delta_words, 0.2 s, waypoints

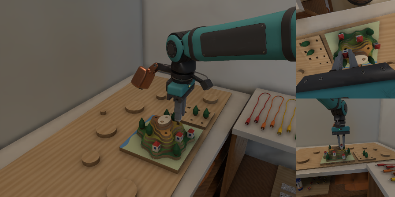R 100 428 666, 0 100 0, -49 0 -87, 18. Camera 503, 0 49 87, 100 1 0

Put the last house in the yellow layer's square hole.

R right 1 down 10 cw 1 close 3
